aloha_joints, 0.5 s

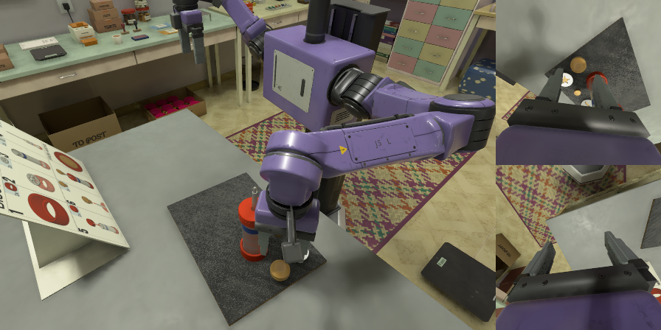R joints 154 39 60 104 99 118 -165, 396 -150 260, 0 0 -100, 0 100 0, 94. L joints 141 67 44 86 -35 -115 -85, 502 459 110, 0 0 -100, 70 -71 0, 56. Torso joints 584. Base. Camera 699 669 561, -39 -65 -66, -85 52 -1
[2.455, 1.163, 0.772, 1.509, -0.603, -2.000, -1.478, 0.59, 2.696, 0.676, 1.054, 1.812, 1.730, 2.059, -2.887, 1.00, 0.584, 0.000, 0.000, 0.000]

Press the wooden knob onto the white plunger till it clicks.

[2.398, 1.194, 0.755, 1.550, -0.692, -1.891, -1.246, 0.59, 2.696, 0.676, 1.054, 1.812, 1.730, 2.058, -2.886, 1.00, 0.584, 0.000, 0.000, 0.000]
